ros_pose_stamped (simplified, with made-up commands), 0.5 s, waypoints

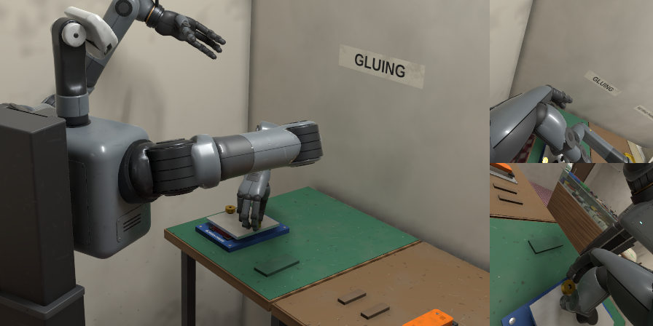R 493 -191 54, 0 0 -100, -100 -10 0, 34, tips 16 22 123, 26 72 125, 6 72 125, -13 40 66. L 580 20 477, -21 -90 -39, -95 10 29, 96, tips 17 13 122, 29 -106 123, 6 -107 125, -18 -107 121. Camera -1000 -973 866, 82 45 -36, 49 -87 3
right_pose: {position: {x: 0.4934, y: -0.1910, z: 0.0543}, orientation: {x: 0.741, y: -0.671, z: -0.001, w: 0.001}}
right_gripper: {position: 0.0342}
right_thumb: {thumb_x: 0.0164, thumb_y: 0.0216, thumb_z: 0.1235}
right_index: {index_x: 0.0258, index_y: 0.0724, index_z: 0.1249}
right_middle: {middle_x: 0.0056, middle_y: 0.0721, middle_z: 0.1247}
right_ring: {ring_x: -0.0131, ring_y: 0.0405, ring_z: 0.0663}
left_pose: {position: {x: 0.5802, y: 0.0202, z: 0.4767}, orientation: {x: 0.613, y: -0.564, z: 0.271, w: 0.483}}
left_gripper: {position: 0.0960}
left_thumb: {thumb_x: 0.0169, thumb_y: 0.0126, thumb_z: 0.1220}
left_index: {index_x: 0.0291, index_y: -0.1060, index_z: 0.1235}
left_middle: {middle_x: 0.0056, middle_y: -0.1069, middle_z: 0.1246}
left_ring: {ring_x: -0.0180, ring_y: -0.1070, ring_z: 0.1210}

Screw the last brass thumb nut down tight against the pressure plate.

right_pose: {position: {x: 0.4957, y: -0.1925, z: 0.0553}, orientation: {x: 0.896, y: -0.445, z: 0.000, w: 0.005}}
right_gripper: {position: 0.0349}
right_thumb: {thumb_x: 0.0159, thumb_y: 0.0211, thumb_z: 0.1235}
right_index: {index_x: 0.0254, index_y: 0.0723, index_z: 0.1249}
right_middle: {middle_x: 0.0056, middle_y: 0.0722, middle_z: 0.1247}
right_ring: {ring_x: -0.0133, ring_y: 0.0406, ring_z: 0.0658}
left_pose: {position: {x: 0.5801, y: 0.0210, z: 0.4766}, orientation: {x: 0.613, y: -0.564, z: 0.271, w: 0.483}}
